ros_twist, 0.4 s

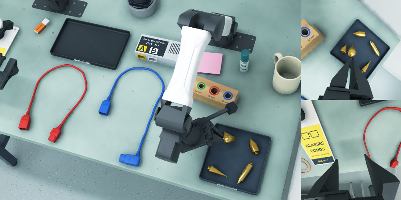R 397 -296 116, -1 -3 -100, -1 100 -3, 75. L 425 389 71, -17 37 -91, 89 46 2, 7. Camera 889 510 1271, -39 -26 -89, -32 94 -13

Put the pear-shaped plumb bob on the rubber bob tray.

right_twist: {linear: {x: 0.000, y: 0.000, z: 0.000}, angular: {x: 0.00, y: 0.00, z: 0.00}}
right_gripper: {position: 0.075}
left_twist: {linear: {x: 0.046, y: 0.024, z: -0.051}, angular: {x: 0.39, y: 0.18, z: -0.26}}
left_gripper: {position: 0.000}
